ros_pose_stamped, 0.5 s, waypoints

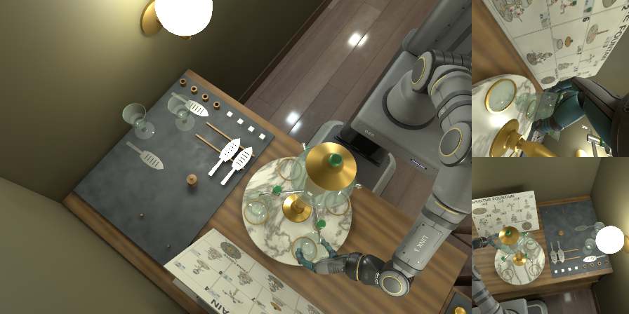R 544 4 118, -35 -63 -69, 87 -49 2, 54, tips 13 5 105, 20 71 106, 5 72 105. Base. Camera 728 -105 1044, -27 -21 -94, -61 79 0
pose: {position: {x: 0.5435, y: 0.0045, z: 0.1183}, orientation: {x: 0.797, y: 0.460, z: -0.335, w: 0.203}}
gripper: {position: 0.0545}
thumb: {thumb_x: 0.0135, thumb_y: 0.0048, thumb_z: 0.1051}
index: {index_x: 0.0200, index_y: 0.0712, index_z: 0.1056}
middle: {middle_x: 0.0054, middle_y: 0.0724, middle_z: 0.1050}
base: {forward: 0.0000, left: 0.0000, turn_left: 0.000}

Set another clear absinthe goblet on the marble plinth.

pose: {position: {x: 0.5433, y: 0.0043, z: 0.1183}, orientation: {x: 0.797, y: 0.460, z: -0.334, w: 0.203}}
gripper: {position: 0.0787}
thumb: {thumb_x: 0.0130, thumb_y: -0.0088, thumb_z: 0.1034}
index: {index_x: 0.0202, index_y: 0.0853, index_z: 0.1052}
middle: {middle_x: 0.0055, middle_y: 0.0859, middle_z: 0.1051}
